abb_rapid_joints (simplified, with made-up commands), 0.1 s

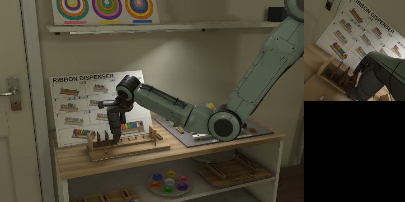R joints -29 22 88 -30 -80 45, 676 222 66, 8 -2 -100, 94 -32 8, 28, tips 20 24 149, 19 89 150, 8 54 76, -13 51 67. Torso joints 672. Base. Camera -320 851 542, 74 -61 -28, -64 -77 0
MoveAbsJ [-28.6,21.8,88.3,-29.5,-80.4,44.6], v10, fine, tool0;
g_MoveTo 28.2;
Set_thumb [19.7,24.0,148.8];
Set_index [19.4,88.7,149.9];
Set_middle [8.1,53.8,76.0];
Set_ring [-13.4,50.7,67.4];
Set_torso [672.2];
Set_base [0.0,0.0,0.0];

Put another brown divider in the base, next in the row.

MoveAbsJ [-27.4,23.2,86.6,-26.8,-81.9,43.4], v150, fine, tool0;
g_MoveTo 13.0;
Set_thumb [20.7,36.3,146.9];
Set_index [21.6,76.4,147.9];
Set_middle [8.2,53.3,76.3];
Set_ring [-13.4,50.7,67.3];
